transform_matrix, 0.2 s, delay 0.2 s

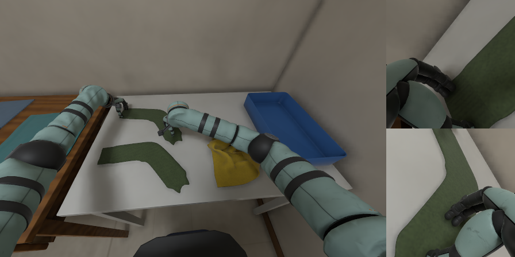R 595 55 14, 0 0 -100, 90 44 0, 45, tips 13 10 105, 18 68 106, 4 69 105. L 748 307 13, 1 0 -100, -99 12 -1, 45, tips 13 -11 105, 18 -69 105, 4 -69 105. Base. Head -6 37. Camera 186 -8 494, 65 -8 -76, -10 -100 2
right matrix: -0.435 0.900 -0.002 0.595 0.900 0.435 -0.004 0.055 -0.002 -0.003 -1.000 0.014; gripper: 0.045; thumb: 0.013 0.010 0.105; index: 0.018 0.068 0.106; middle: 0.004 0.069 0.105
left matrix: -0.125 -0.992 0.007 0.748 -0.992 0.125 -0.005 0.307 0.004 -0.007 -1.000 0.013; gripper: 0.045; thumb: 0.013 -0.011 0.105; index: 0.018 -0.069 0.105; middle: 0.004 -0.069 0.105
base: 0.000 0.000 0.000
head: -0.099 0.650

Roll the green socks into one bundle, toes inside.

right matrix: -0.436 0.900 -0.003 0.597 0.900 0.436 -0.005 0.057 -0.003 -0.004 -1.000 0.011; gripper: 0.035; thumb: 0.013 0.015 0.105; index: 0.018 0.061 0.106; middle: 0.004 0.062 0.105
left matrix: -0.125 -0.992 0.003 0.748 -0.992 0.125 -0.004 0.307 0.004 -0.003 -1.000 0.009; gripper: 0.035; thumb: 0.013 -0.016 0.105; index: 0.018 -0.062 0.105; middle: 0.004 -0.064 0.105
